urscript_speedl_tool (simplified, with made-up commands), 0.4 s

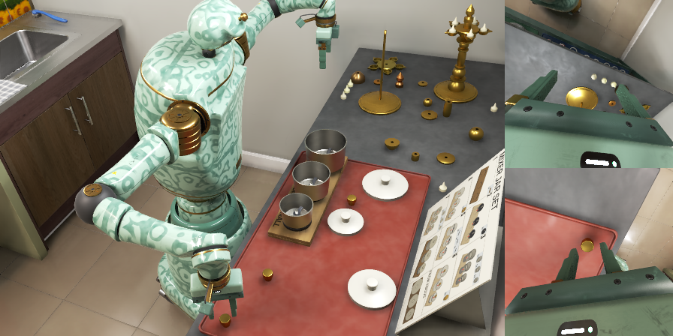R -159 1005 711, 0 100 1, -100 0 -8, 41. L 177 874 1642, 0 100 0, 25 0 97, 110. Base. Camera 1061, -6 63 77, 100 9 0

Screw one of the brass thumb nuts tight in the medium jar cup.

right: speedl(in_tool([0.001, -0.005, 0.014, 0.00, 0.00, -0.02]), a=5)
right: rq_move(160)
left: speedl(in_tool([0.000, 0.000, 0.000, 0.00, 0.00, 0.00]), a=5)
left: rq_move(0)
set_base([0.000, 0.000, 0.000])
